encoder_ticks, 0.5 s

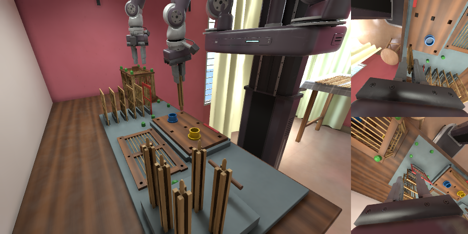R joints 36 28 22 101 0 29 -81, 371 -411 1046, 0 0 -100, -71 71 0, 34. L joints -46 41 17 98 32 27 -73, 302 -137 995, -17 -17 -97, 98 -1 -17, 18. Torso joints 850. Base. Camera 650 434 1137, -45 -79 -43, -86 51 -3
2453,2362,2296,3201,2050,2378,1131,34,1528,2518,2241,3161,2411,2359,1219,18,850,0,0,2048

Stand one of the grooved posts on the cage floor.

2453,2362,2297,3201,2050,2378,1131,34,1529,2536,2255,3150,2432,2343,1194,0,850,0,0,2048
